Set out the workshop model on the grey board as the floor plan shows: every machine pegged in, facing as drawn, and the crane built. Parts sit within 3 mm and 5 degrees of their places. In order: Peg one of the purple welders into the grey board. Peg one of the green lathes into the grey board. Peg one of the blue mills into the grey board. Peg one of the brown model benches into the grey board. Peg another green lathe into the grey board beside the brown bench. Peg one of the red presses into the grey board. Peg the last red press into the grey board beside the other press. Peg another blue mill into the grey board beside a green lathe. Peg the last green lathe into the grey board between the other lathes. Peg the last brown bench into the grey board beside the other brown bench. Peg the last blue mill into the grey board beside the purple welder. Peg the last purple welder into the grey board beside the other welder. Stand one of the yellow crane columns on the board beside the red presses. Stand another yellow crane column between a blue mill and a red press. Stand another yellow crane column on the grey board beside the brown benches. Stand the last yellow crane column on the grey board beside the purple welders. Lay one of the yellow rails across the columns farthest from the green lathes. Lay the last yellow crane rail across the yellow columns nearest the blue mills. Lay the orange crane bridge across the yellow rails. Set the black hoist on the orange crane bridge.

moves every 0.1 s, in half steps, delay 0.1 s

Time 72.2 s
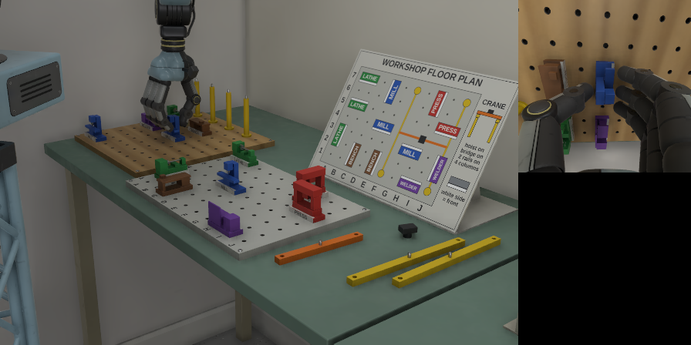C520 R443623678496600495420494440029t500472676i530525678m500525678r470525678e461475598

R500506500t500505500i500495500m500495500r500495500
Rt500501500i500498500m500495500r500495500
Rt500503499m500499499r500498499
Rt500506498i500497499m500498499r500497499
R501500498t500510496i500495498m500496498r500496498
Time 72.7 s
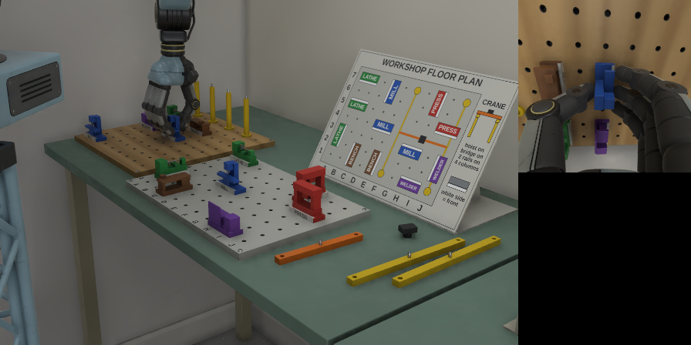C520 R443624678496600496420494440024t500475676i530522679m500522678r470522679e461475598

R501498498t500510496r500495498
R500494500t500510497i500494498m500494499r500494498
R500488500
R500480500e505490489
R501462498m500495498
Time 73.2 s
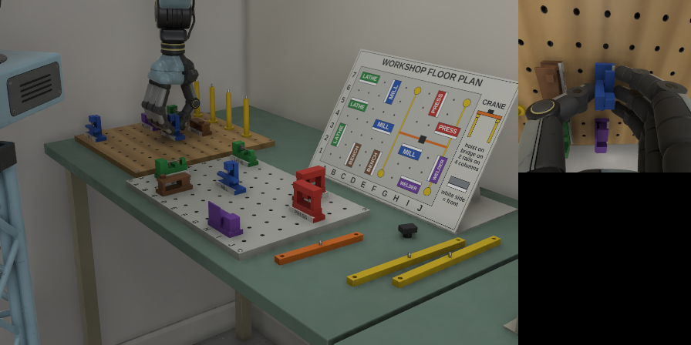C520 R443622678496600496420494440023t500476676i530522678m500522678r470522678e461474597

R502446497500502500500
R508440488500508500500
R521450475500516500500
R538468456500528500500
R551484440499538502500
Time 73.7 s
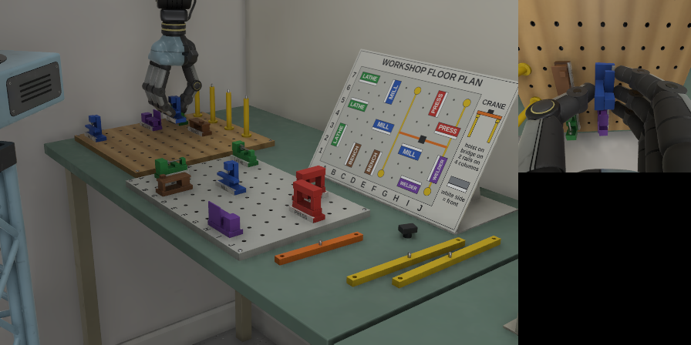C520 R446609674496600497415495448023t500476676i530522678m500522678r470522678e462462588

R563494422499548502500
R573498409500558500500
R579500404500562500500
R580500402499562502500
R580500402499562502500
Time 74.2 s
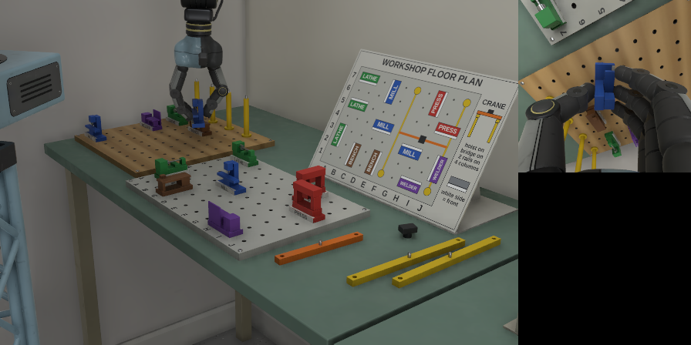C520 R465608651494600500400494497023t500476676i530522678m500522678r470522678e466451572

R580498402498562499500
R579498401498562499500
R579500404499562502500
R578502405499560502500
R574502412498556499500
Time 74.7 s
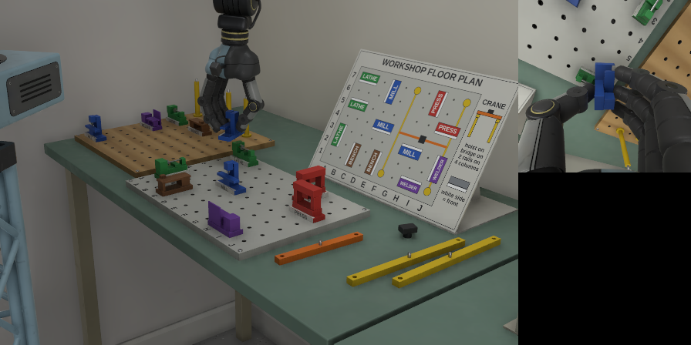C520 R488608625494600503416494554023t500476676i530522678m500522678r470522678e469445557

R557512427498546499500
R545526446500534500500
R530540465500522500500
R518546480498512499500
R504536493498504499500
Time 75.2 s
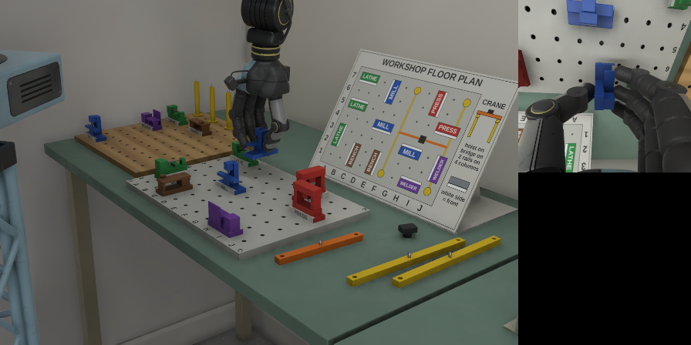C520 R501615609495600504439494579023t500476676i530522678m500522678r470522678e474448553

R501524498
R500510500
hold
hold
hold
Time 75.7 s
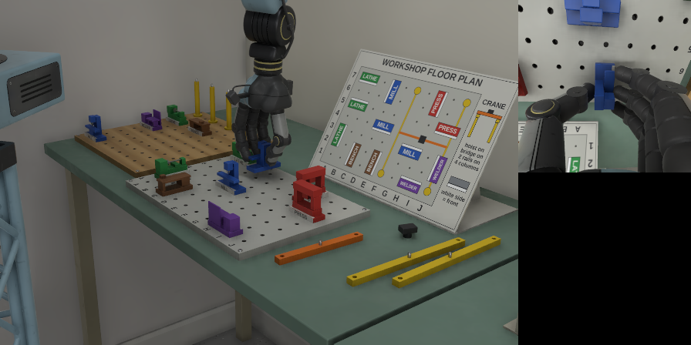C520 R501619609496600504440495580023t500476676i530522678m500522678r470522678e475450555

R499506502498502499500
R498512503
R498514503497502501500
R498512499
R498512499500500500500
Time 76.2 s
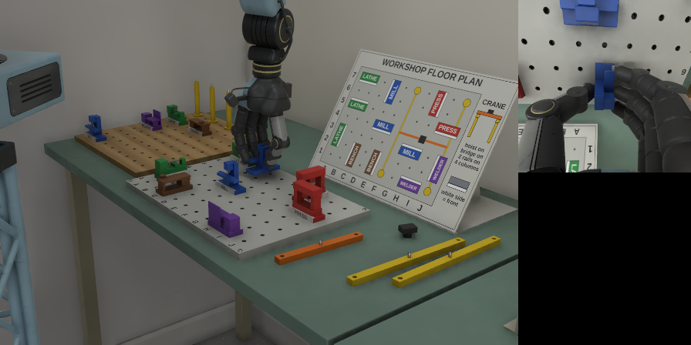C520 R501622609496600502441496581023t500476676i530522678m500522678r470522678e475452558

R500510500
R500508500
R500506500
hold
hold
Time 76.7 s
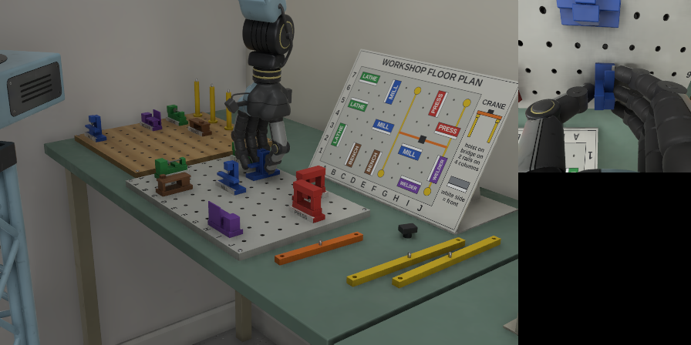C520 R501624609496600502441496581023t500476676i530521678m500521678r470522678e475453559

Rt500507498i500496499m500496499r500496499
R500498500t500503500i500498500m500499500r500499500
Rt500499500i500501500m500501500r500501500
hold
Ri500501500m500501500r500501500
Rt500499500i500501500m500501500r500501500
Rt500497500i500503500m500503500r500503500
Rt500494500i500506500m500506500r500506500
Rm500505500
Rt500497500
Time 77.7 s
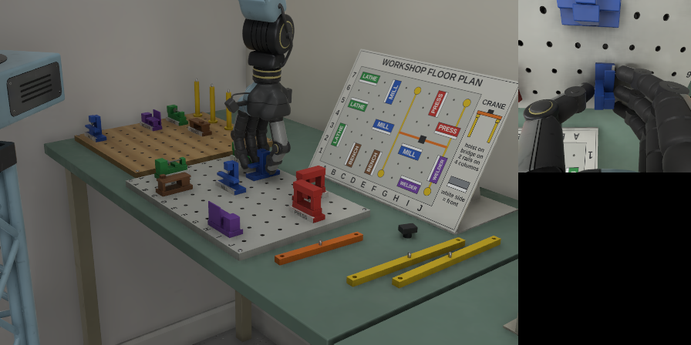C520 R501624609496600502441496581033t500471676i530527679m500527678r470527678e475453558

R500492500
R500482500
R500464500
R500446500t500501500i500499500m500499500r500499500e485466471
R496442502
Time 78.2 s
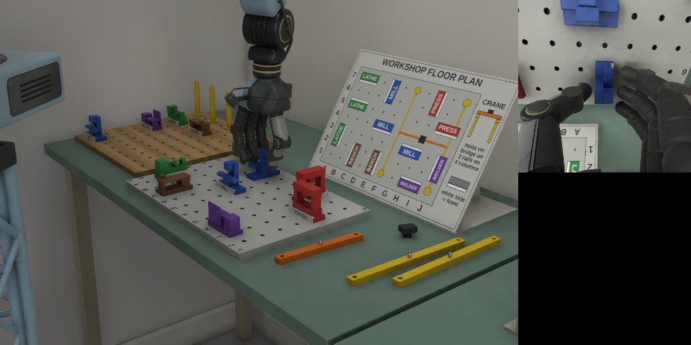C520 R501618609496600502441496581037t500469676i530529679m500529678r470529678e473448555

R496446507500496500500
R487464523500490500500
R478482541499484502500
R466494564499474502500
R454498582500464500500
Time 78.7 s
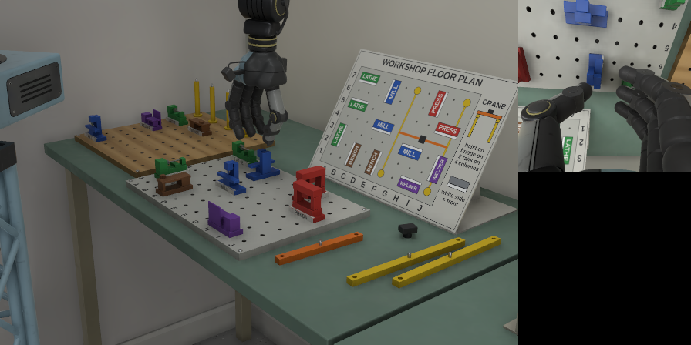C520 R497608616496600502434496575035t500470676i530528679m500528678r470528678e469444556

R444500597500458500500
R440500607500454500500
R438500610502452501500
R438500610502452501500
R438498610501452498500
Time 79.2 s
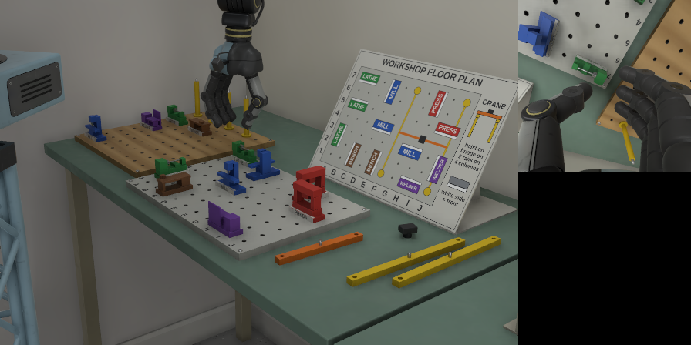C520 R481608643495600500409495541035t500470676i530528679m500528678r470528678e467452571

R437500612501452498500
R437500612502454501500
R439500608502454501500
R439500608502452501500
R437500612502452501500
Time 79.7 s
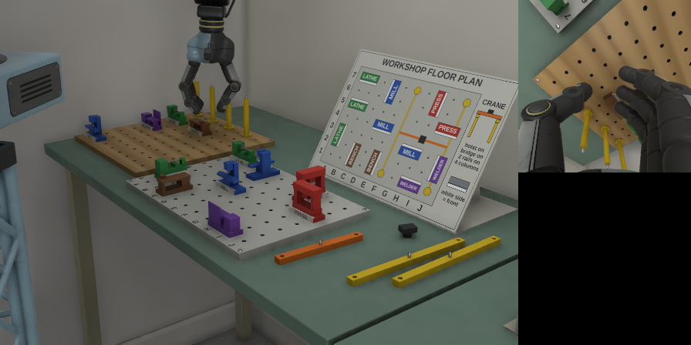C520 R464608674495600498400495496035t500470676i530528679m500528678r470528678e463464589

R439502613503454499500
R438502610503454499500
R441502602503456499500
R447506592503460499500
R459518574502468501500
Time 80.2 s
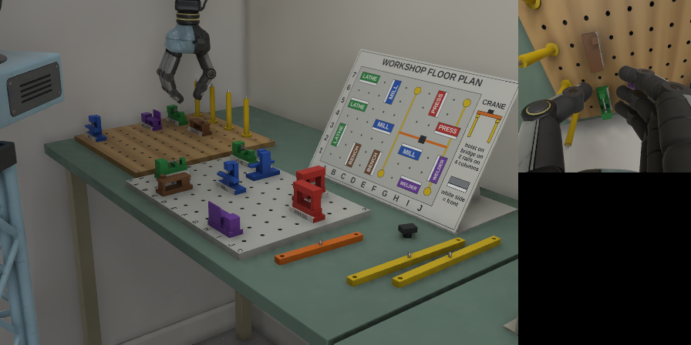C520 R447608703495600496412494454035t500470676i530528679m500528678r470528678e454481607

R471532552501478498500
R484534532501488498500
R492524516503494499500
R499512504e507512500
hold
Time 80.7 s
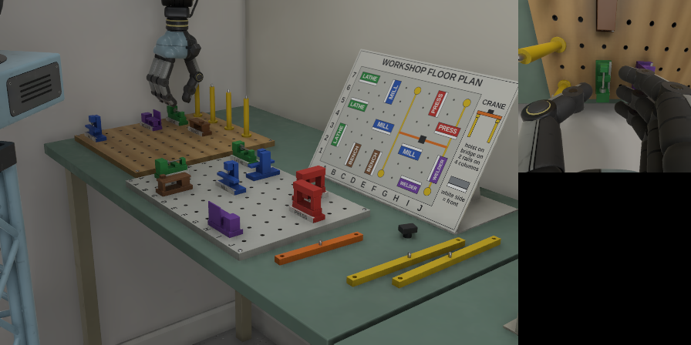C520 R441615714496600496420494440035t500470676i530528679m500528678r470528678e450492614

R499502497
hold
hold
R500502500
R498508499
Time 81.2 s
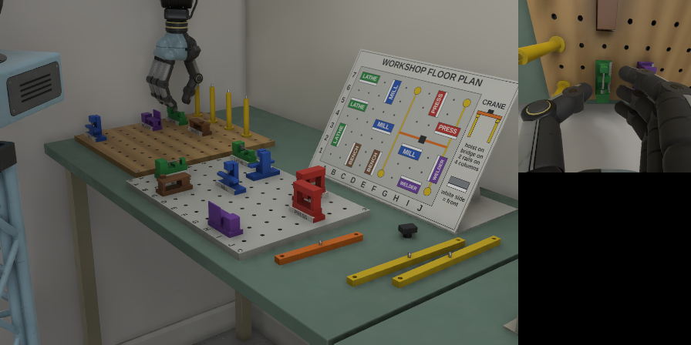C520 R441615713496600496420495441035t500470676i530528679m500528678r470528678e450492613

R498518499
R498528499t500502500i500498500m500499500r500499500
R500534500t500505500i500495500m500496500r500495500
R500534500t500506500i500494500m500495500r500494500
R500528500t500506500i500494500m500495500r500494500
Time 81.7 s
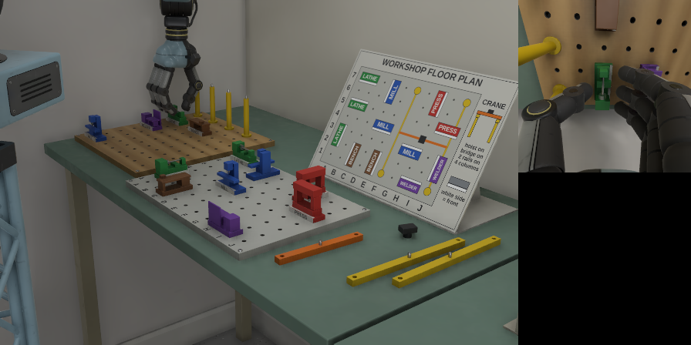C520 R441622713496600496420494441030t500472676i530525679m500526678r470526678e450496615

R500518500t500506500i500494500m500495500r500494500
R500508500t500506500i500494500m500495500r500494500
Rt500506500i500494500m500495500r500494500
Rt500501500i500494500m500500499r500499500
Rt500504498i500498499m500498499r500498499
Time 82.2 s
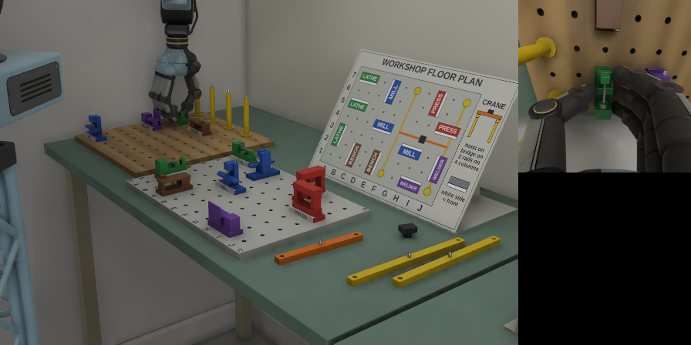C520 R441625713496600496420494441020t500478677i530518679m500521679r470519679e450498615

Rt500508497i500497498m500496499r500496498
R500500500t500512496i500496498m500494499r500494498
R500496500i500495498r500493498
R500490500t500511496
R500484500m500494498
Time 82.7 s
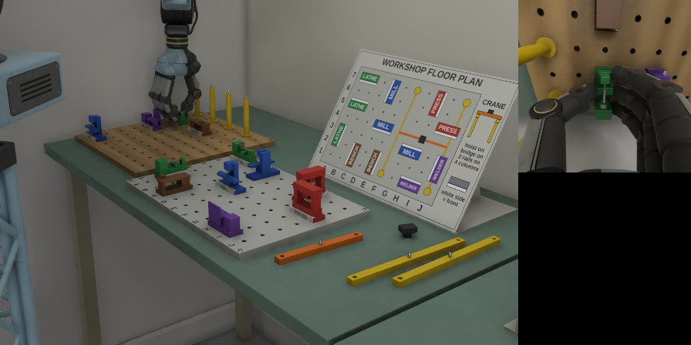C520 R441625713496600496420494441018t500479676i530518678m500520678r470519679e450497615

R501468498
R499452497500502500500
R503450488500512500500
R509462475500524500500
R516478458499540502500
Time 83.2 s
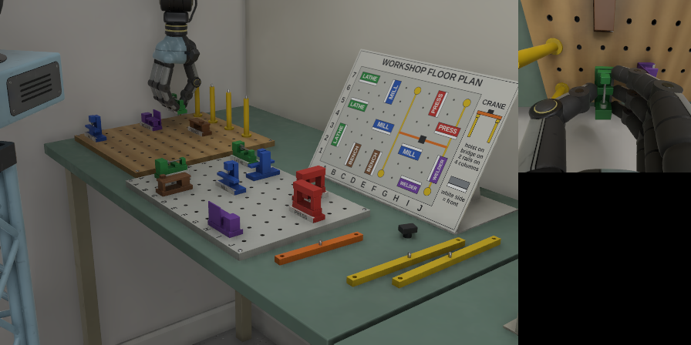C520 R442615711496600497416495446018t500479676i530518678m500520678r470519679e451488612

R520490444499554502500
R523496432499566502500
R528498420500576500500
R528498416500580500500e509434456
R530498414499582502500e504438457
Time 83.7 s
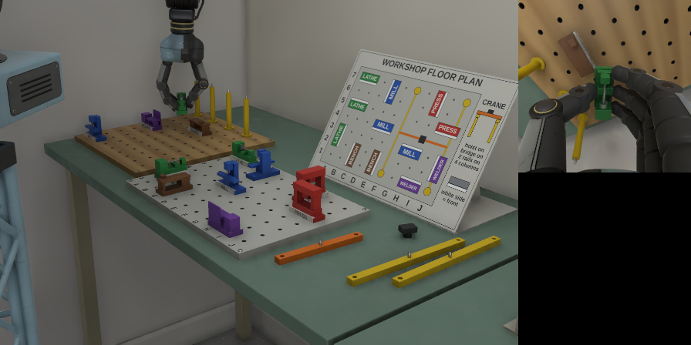C520 R448613694495600500400495503018t500479676i530518678m500520678r470519679e454470601

R528500416499582502500e493440462
R528498416499582502500e487442468
R527498415499582502500
R530498414499580502500
R528500416497580501500
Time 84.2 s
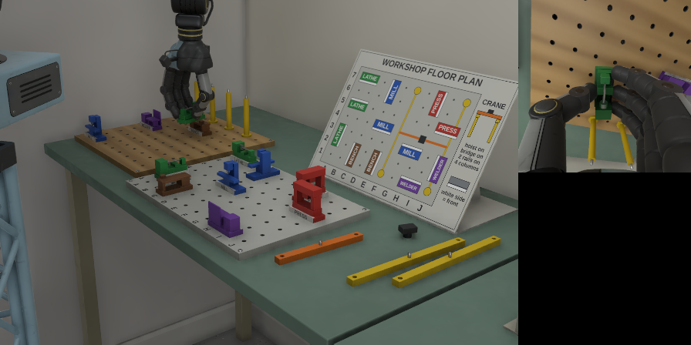C520 R456613671496600505432494573018t500479676i530518678m500520678r470519679e450454592

R528498416497582501500
R527498415500582500500
R527500415500580500500
R527500415497580501500
R528500416497580501500
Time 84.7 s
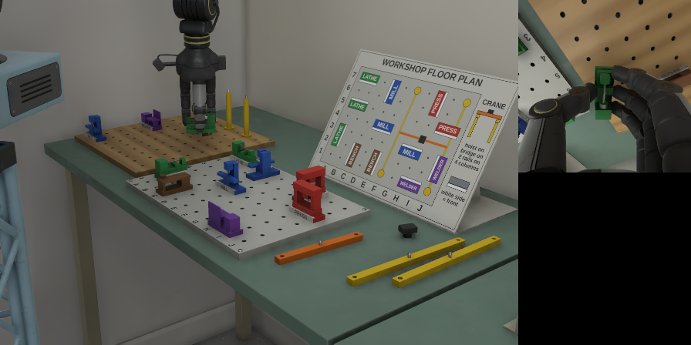C520 R464613647500600506503494600018t500479676i530518678m500520678r470519679e443443587

R527500418498580499500
R526500419498578499500
R523502429500570500500
R519506441500558500500
R515518455498542499500
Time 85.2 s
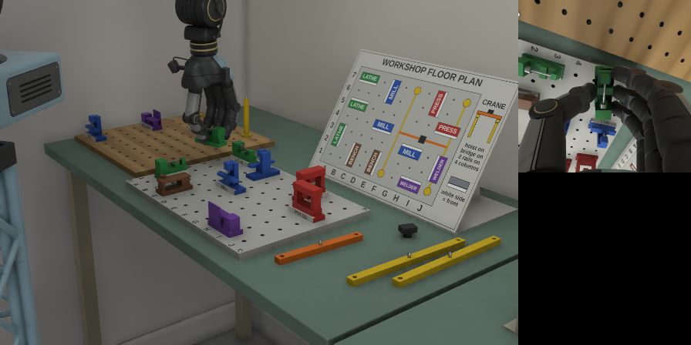C520 R471613626504600505569494573018t500479676i530518678m500520678r470519679e440439585

R509530472498526499500
R503532488499514502500
R503524495
R501514498
hold
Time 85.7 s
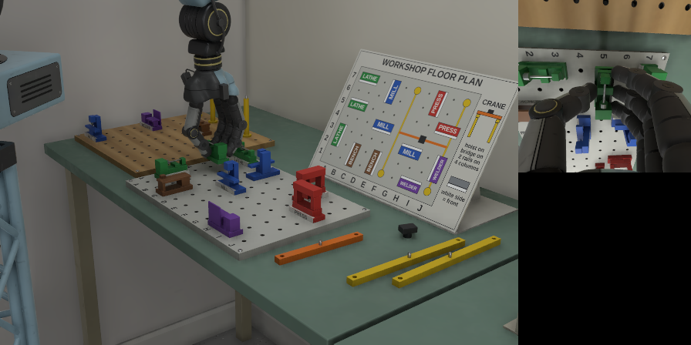C520 R473620620504600504581495559018t500479676i530518678m500520678r470519679e443443587

hold
hold
R499506502497498498500
R501512503494498498500
R499514504
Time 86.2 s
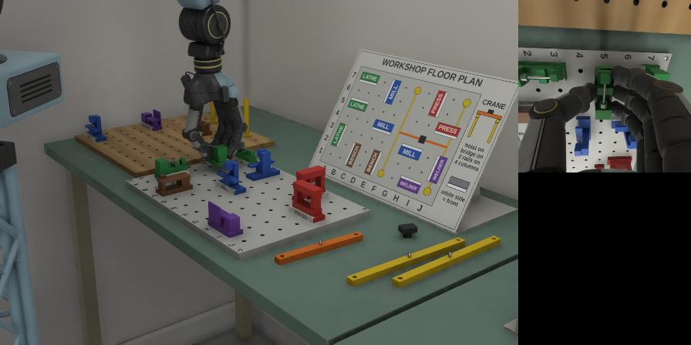C520 R473622621505600502580495560018t500479676i530518678m500520678r470519679e441444590

R500514500498500499500
R501514498
R500512500
R500508500
R500504500
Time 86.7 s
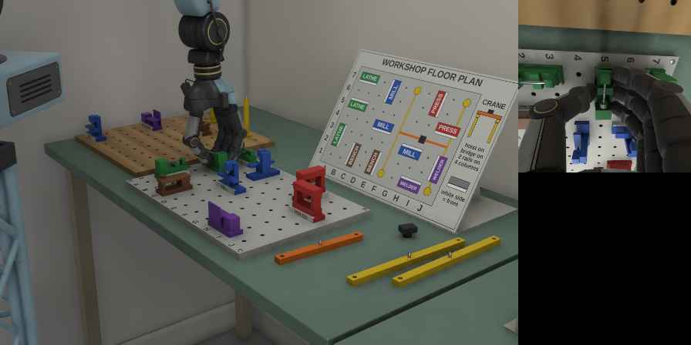C520 R473625621505600501580496560018t500479676i530517678m500520678r470519679e441447592

hold
hold
Rt500505498i500497499m500497499r500497499
R500500500t500501500i500500501m500500501r500501500
Rt500499500i500501500m500501500
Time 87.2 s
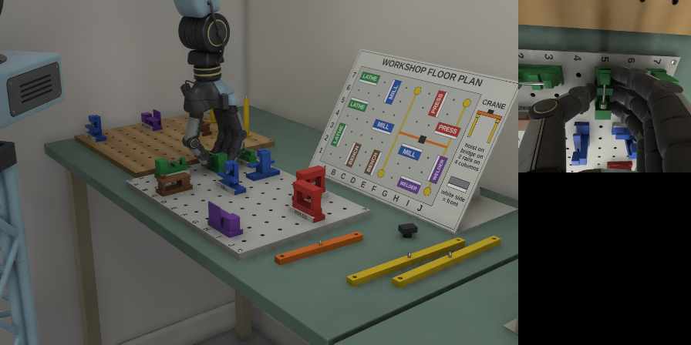C520 R473625621505600501580496560020t500478676i530518679m500521679r470520679e442447592

Ri500501500m500501500r500501500
Rt500499500i500501500m500501500r500501500
Ri500502500m500502500r500501500
Rt500495500i500505500m500505500r500505500
R500498500t500491499i500509499m500508499r500508499
R500490500t500492499m500506499
R499480502t500501500i500501500m500498500r500499500
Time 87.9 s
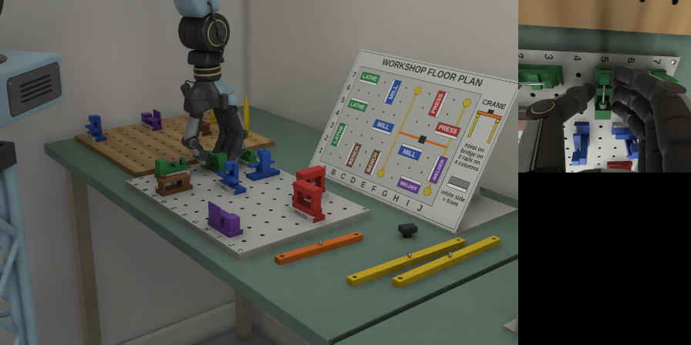C520 R473625621505600501580496560032t500471676i530524678m500527678r470526678e441447592

R498460511t500501500i500501500m500499500r500501500
R495440526t500499500i500502500m500501500r500501500
R490422548t500498500
R485414571r500502500
R480424597502500501500
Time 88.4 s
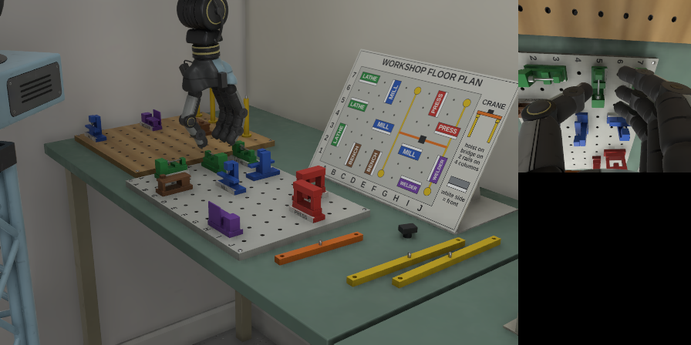C520 R472610629505600501580495560035t500470676i530528678m500528678r470528678e430436589

R477444616
R476468625
R474486628
R472500627502500501500
R475508627
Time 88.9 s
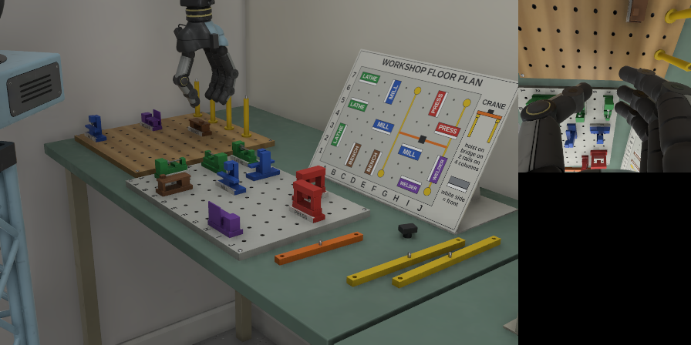C520 R465599661505600501580496560036t500470676i530528678m500529678r470528678e420442600

R478524615503500499500
R479540598
R485552574506500499500
R492556549
R495546526
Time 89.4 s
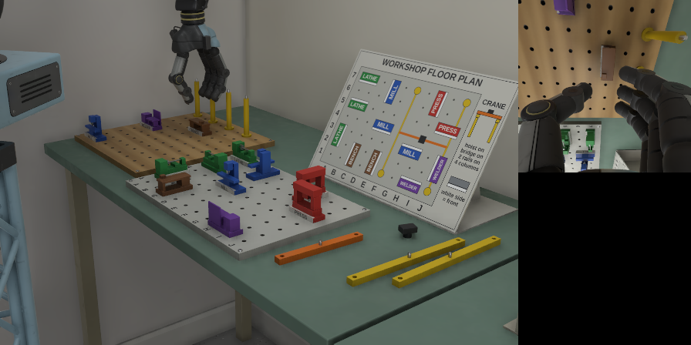C520 R459608688504600503580495560036t500470676i530528678m500529678r470528678e418459614

R498530511
R500512500
R501504498
hold
hold
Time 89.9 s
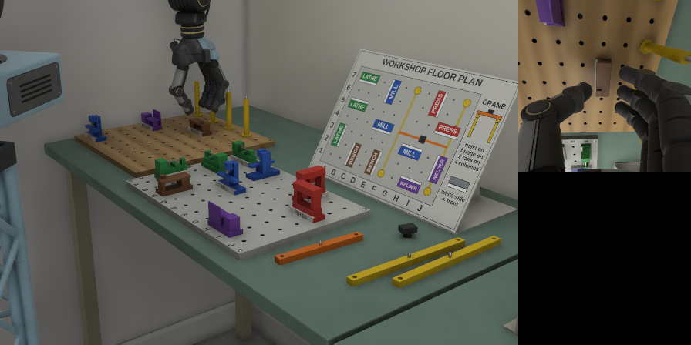C520 R459614690505600504580494560036t500470676i530528678m500529678r470528678e418462616

R501504498
R501510498
R500522500
R499530502t500503500i500499500m500499500r500498500
R500534500t500506500i500495500m500495500r500495500
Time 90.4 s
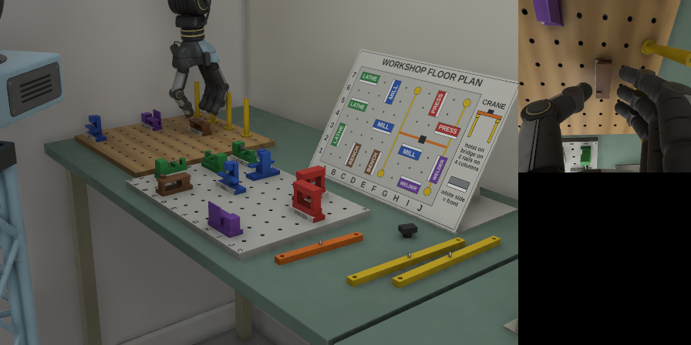C520 R459617690505600504580494560036t500470676i530528678m500529678r470528678e419465617

R500532500r500495500
R500524500t500506500i500495500m500495500r500495500
R500514500500500500500t500506500i500495500m500495500r500495500
Rt500506500i500495500m500495500r500495500
Rt500500499i500499500m500495500r500499500
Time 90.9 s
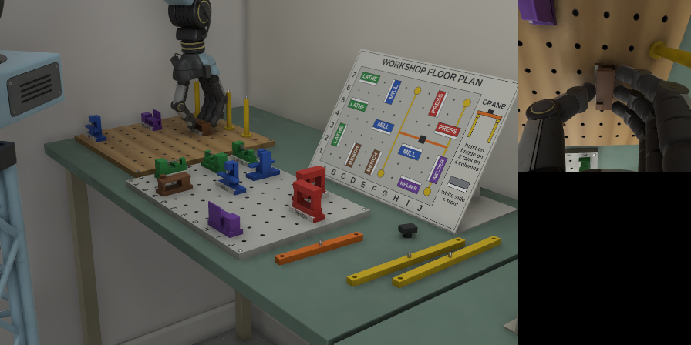C520 R459624690505600504580494560023t500476676i530523678m500523678r470522678e420468619

Rt500504498i500499499m500499499r500498499
Rt500508497i500497499m500498499r500497499
Rt500512496i500496498m500497498r500495498
R500498500
R500494500i500495498m500496498
R500490500i500495499m500495499
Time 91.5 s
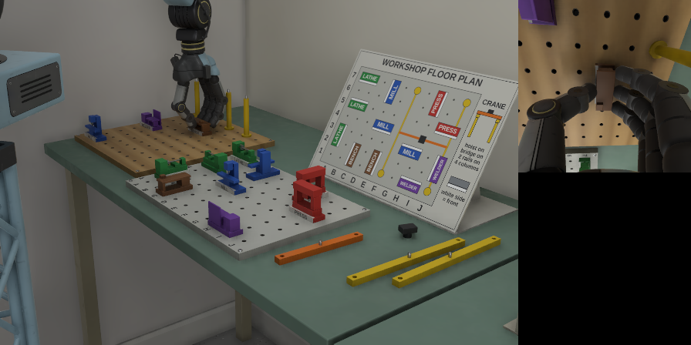C520 R459624690505600504580494560022t500477676i530522678m500522678r470522678e420468619

R500480500r500494498
R500460500
R499442497
R501440484500494500500
R503450466500488500500
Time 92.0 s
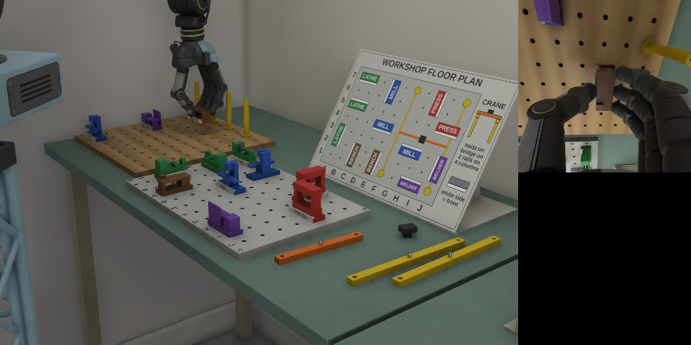C520 R459612688505600504579494561022t500477676i530522678m500522678r470522678e418460614

R505468444500480500500
R506484421497470501500
R507494397497462501500
R507498383499456502500
R508498374499452502500
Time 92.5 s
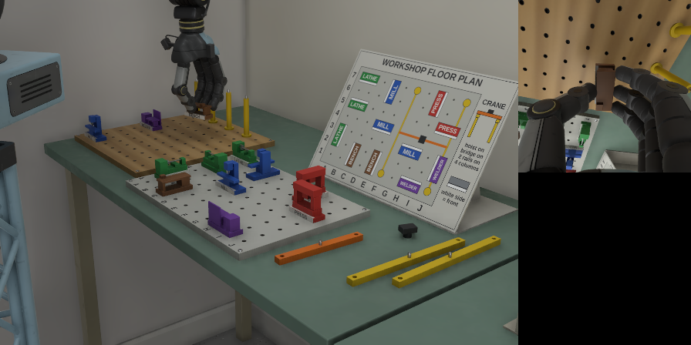C520 R460608665503600505557494582022t500477676i530522678m500522678r470522678e426446600

R509498372500452500500
R508500374500454500500
R508500374497454501500
R508500374497452501500
R508500374499452502500
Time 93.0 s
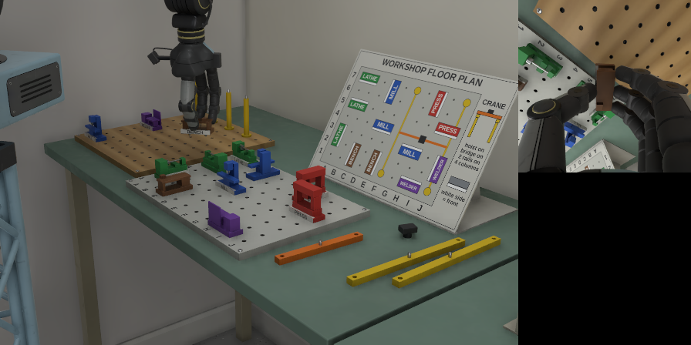C520 R463608630501600506514494599022t500477676i530522678m500522678r470522678e439434580

R509500372499452502500
R509500372499454502500
R507500376497454501500
R507500376497454501500
R508500378499454502500
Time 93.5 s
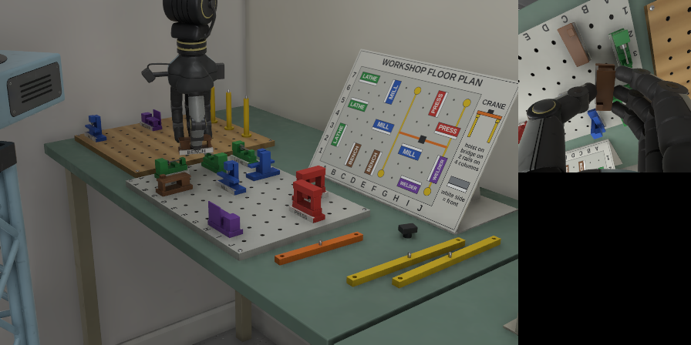C520 R465608596498600506469494595022t500477676i530522678m500522678r470522678e450429557

R509504387499458502500
R507514405497464501500
R504526428497472501500
R502540453499484502500
R502546475500492500500
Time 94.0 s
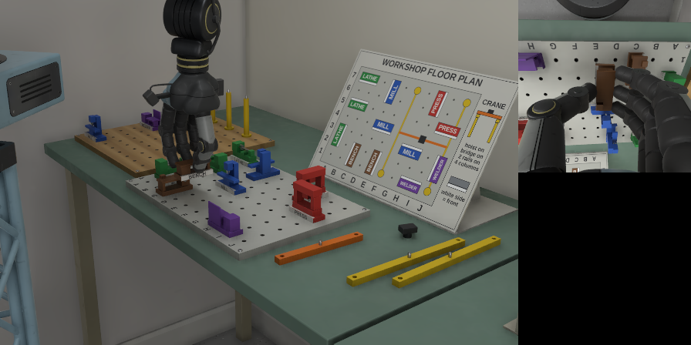C520 R466613573496600505442494581022t500477676i530522678m500522678r470522678e460431545

R499536490498496499500
R498522499
R500510500
hold
hold
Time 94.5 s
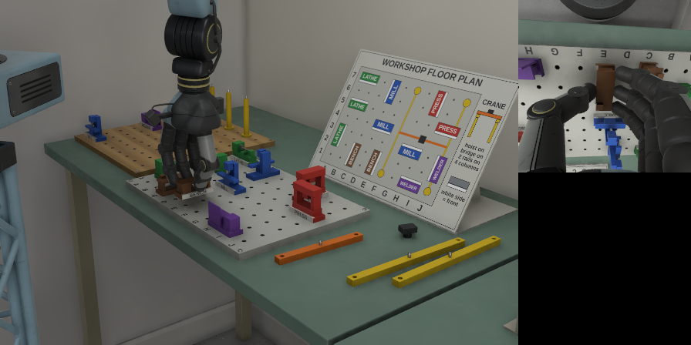C520 R466619571496600504440494580022t500477676i530522678m500522678r470522678e462435551

hold
R501506498502500501500
R502512497502498504500
R502514497
R501514498
